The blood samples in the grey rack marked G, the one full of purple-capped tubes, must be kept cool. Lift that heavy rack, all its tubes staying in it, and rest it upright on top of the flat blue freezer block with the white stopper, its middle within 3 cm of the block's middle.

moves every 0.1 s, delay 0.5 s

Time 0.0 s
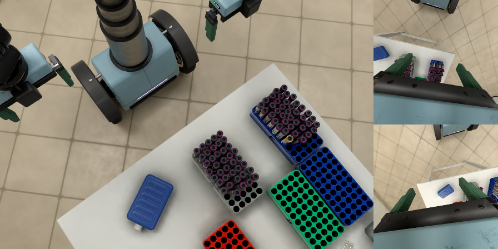C576 R432654301501600500580499560110e365605332 L527665350500600499580500560110e553624419

hold
Re502495504
Re505487512
Re507481517
Re509480519
Re511480519
R500500499e512481519
R500502498500502497500
R501507497501504493500e487509495
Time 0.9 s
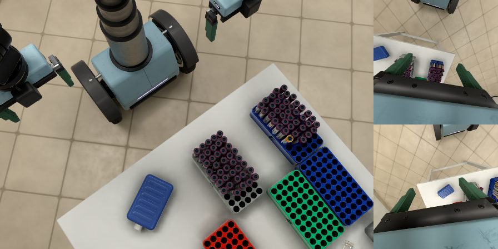C576 R432655301501600500580499560110e366602334 L527665350500600499580500560110e553624419

R501516495504508487500e472526483
R503524492506512481500e463537479
R505528491507515477500e460542482
R507529492509516475500e461544487
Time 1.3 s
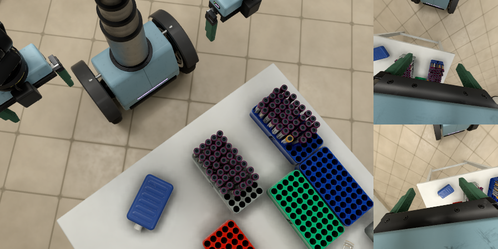C576 R432655301501600500580499560110e370594342 L527665350500600499580500560110e553624419

R509528493510517475500
R511528493512518475500
R514527494513518476500
R516526496514517477500
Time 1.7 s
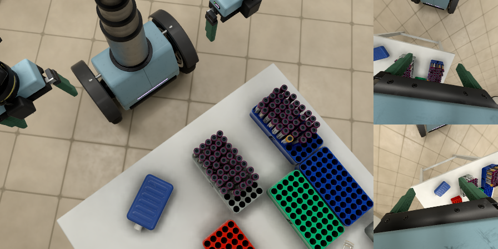C576 R434662298523597505585477548110e360603337 L527665350500600499580500560110e553624419

R518524498515517477500
R519522499515517477500
R520521499516517478500
R521519500518516479500
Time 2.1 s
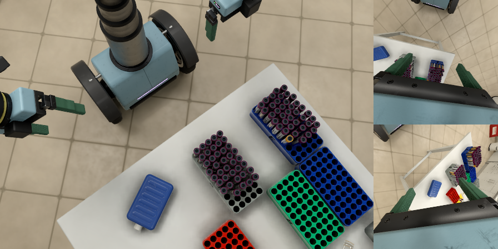C576 R438674295559580509578440519110e345622332 L527665350500600499580500560110e553624419

R523518502519516479500
R525518502519516480500
R526517503520516481500
R527516504521516482500
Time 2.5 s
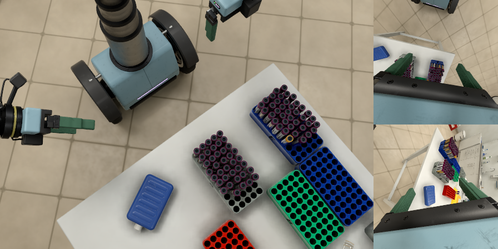C576 R446684295584553506554417485110e337645330 L527665350500600499580500560110e553624419

R527516505522517483500
R528516505523517484500
R529517505524516485500e523526491
R530518506525516486500e528533493
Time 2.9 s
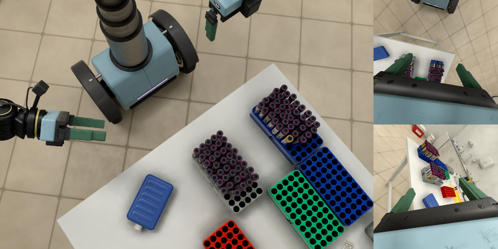C576 R457691296597525496520415452110e335668330 L527665350500600499580500560110e553624419

R532520507525517488500e533540496
R534521508525517489500
R536524509525518491500
R538526509525520494500
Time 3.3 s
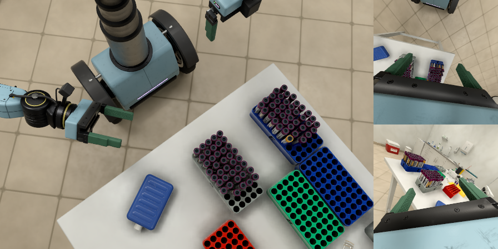C576 R469697298597504477485436425110e342684329 L527665350500600499580500560110e553624419

R539529509522521497500
R537531508519521500500
R531531507514520503500
R523526504509517505500
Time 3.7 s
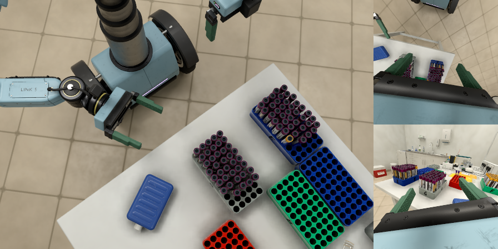C576 R483705301589500455457472414110e356701327 L527665350500600499580500560110e553624419

R515520501505513505500
R509513500502509504500
R505507500
hold
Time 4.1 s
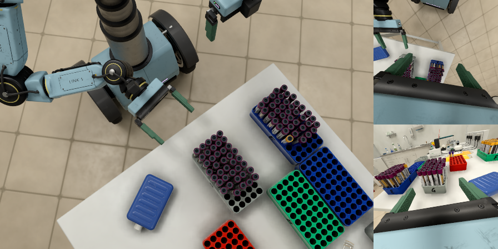C576 R499718305572515433432500427110e382720334 L527665350500600499580500560110e553624419

R500500500500500500500
hold
R500500500
R503500498
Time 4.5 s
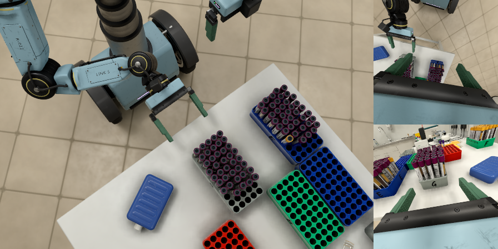C576 R506725306559524423420500440110e399727341 L527665350500600499580500560110e553624419

R507501496500501500500
R513502492
R517504488500501500500
R517504484501501500500
R516505482
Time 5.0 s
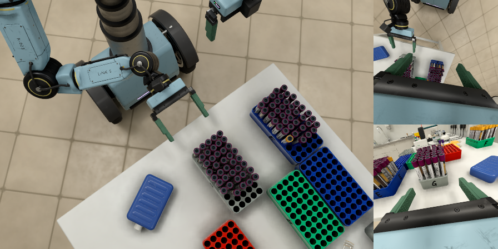C576 R506726306558524422420500440110e400727342 L527665350500600499580500560110e553624419

R515505481
R514507481500500500500
R513506480
R513506480
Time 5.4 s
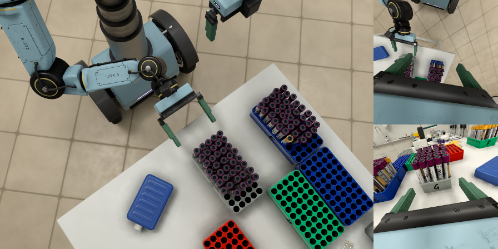C576 R512727302557524422419500441110e405726341 L527665350500600499580500560110e553624419

R514506479
R513506479
R512505482
R510504485
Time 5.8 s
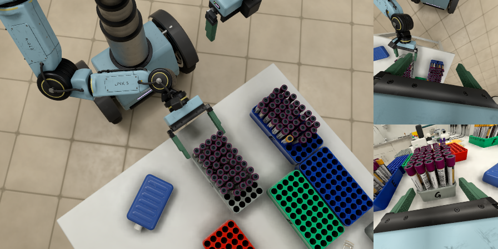C576 R518729293557525421419500441110e411724339 L527665350500600499580500560110e553624419

R507503489500501500500
R504502493
R502501496
hold
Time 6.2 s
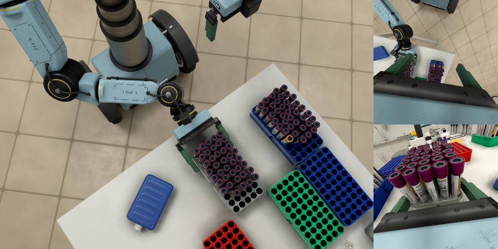C576 R525732285557524422419500441110e417720338 L527665350500600499580500560110e553624419

hold
hold
hold
hold
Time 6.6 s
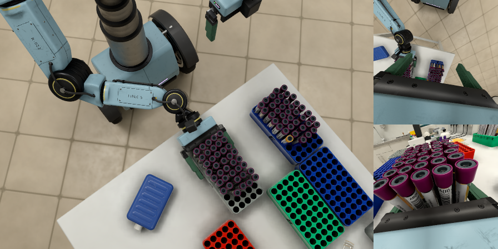C576 R527733281557525421419500442110e422718337 L527665350500600499580500560110e553624419

R500500500500500500475
hold
hold
hold
R500498500
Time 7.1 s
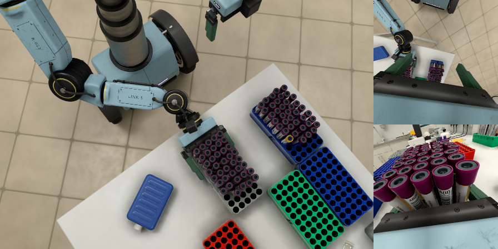C576 R528733281557525421419500442110e422718337 L527665350500600499580500560110e553624419

R500493500
R500483500
R501472500
R496464503499502499500
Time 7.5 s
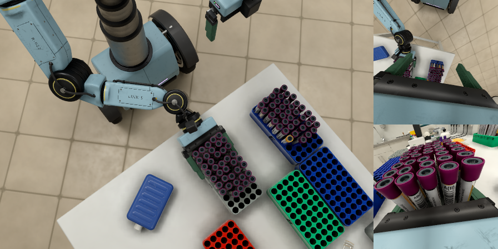C576 R528733281557525421419500441104e422718337 L527665350500600499580500560110e553624419

R487462508498507499500
R476465513498512499500
R468475518498516499500
R464486518498518499500
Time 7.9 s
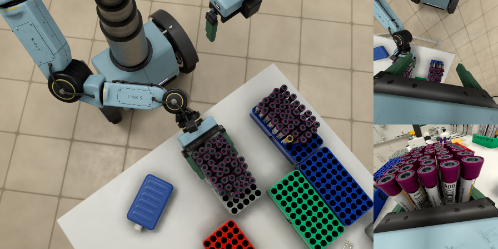C576 R527730281556526422419500442104e422717336 L527665350500600499580500560110e553624419

R464493515498518499500
R465496509498519499500
R467497503498519499500
R470497496498519500500
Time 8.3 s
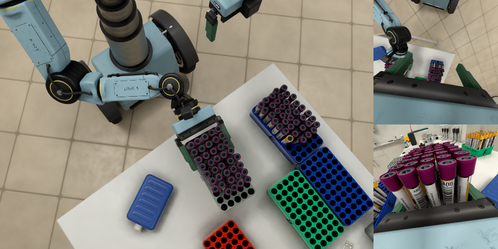C576 R520716284546526415412500452104e421717335 L527665350500600499580500560110e553624419

R472496489498519500500
R474497484498519500500
R476497479498518499500
R478497472498518500500
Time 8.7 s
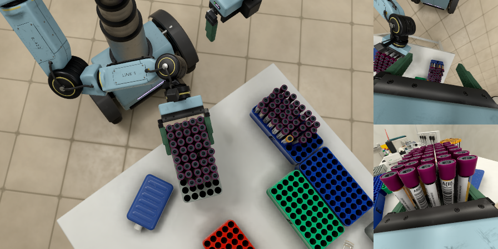C576 R504714289521526406402500478104e420721340 L527665350500600499580500560110e553624419

R480499464498519500500
R483501462498518500500
R486504466498515500500
R488508473498512500500
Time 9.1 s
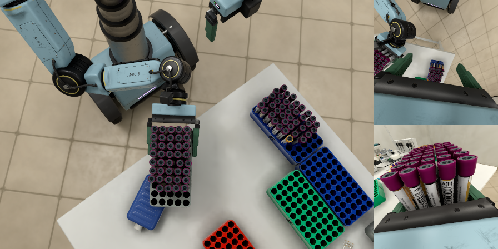C576 R493714284494526404400500506104e423721342 L527665350500600499580500560110e553624419

R492512481499508500500
R495513489499505501500
R498510496
R500505499
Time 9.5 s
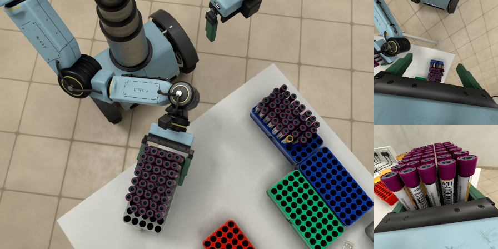C576 R485716269468526409405500533104e429715338 L527665350500600499580500560110e553624419

R500501500
hold
hold
hold
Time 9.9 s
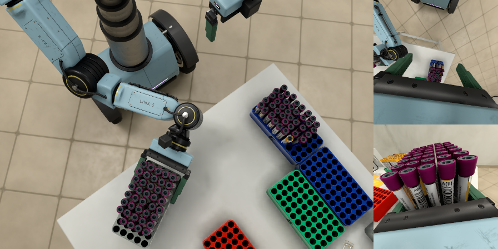C576 R482722261458525413410499543104e435710337 L527665350500600499580500560110e553624419

R500498501498500501500
hold
R500500501
R500501501
R500502501
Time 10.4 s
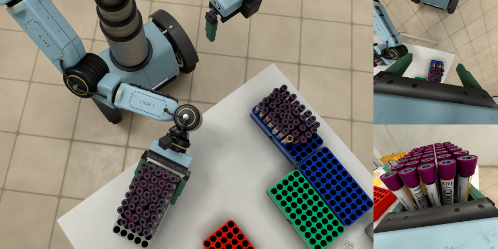C576 R482723261458525413410500543104e435710337 L527665350500600499580500560110e553624419

R500501501
R500501501
R500502500
R500502500
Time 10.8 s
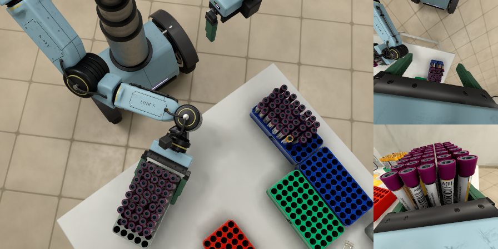C576 R482723261458525412410499543104e435710337 L527665350500600499580500560110e553624419

R500503500
R499504500
R500499500500500500500
R500498500501500499500
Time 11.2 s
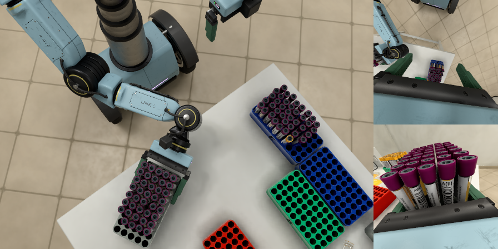C576 R482724261458523412410499543104e435711337 L527665350500600499580500560110e553624419

hold
hold
hold
hold
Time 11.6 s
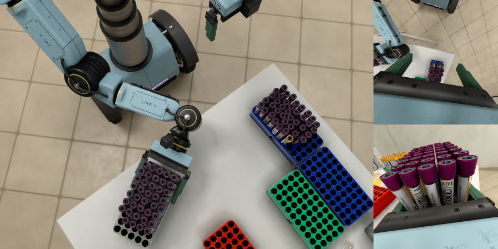C576 R482725261458521412410499543104e435711338 L527665350500600499580500560110e553624419

R499500500501500498510
hold
hold
hold
R501501501
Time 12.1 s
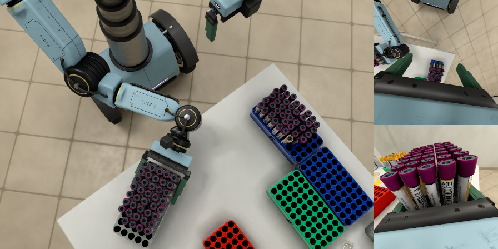C576 R482725261458522412410499543104e435711338 L527665350500600499580500560110e553624419

R502500504
R504498508
R507496514
R510495520
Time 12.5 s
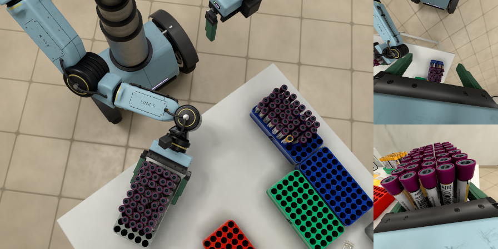C576 R482725261458524412410500543110e435711338 L527665350500600499580500560110e553624419

R513493525
R514493527
R514492529
R514492529
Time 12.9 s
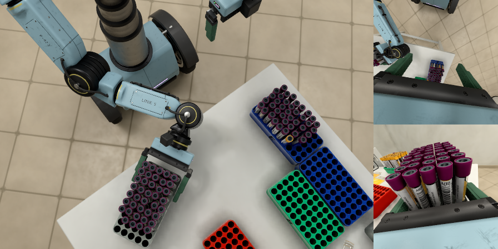C576 R483724263458524412410500543110e435711338 L527665350500600499580500560110e553624419

R514492528
R512494524
R509495517
R505497511
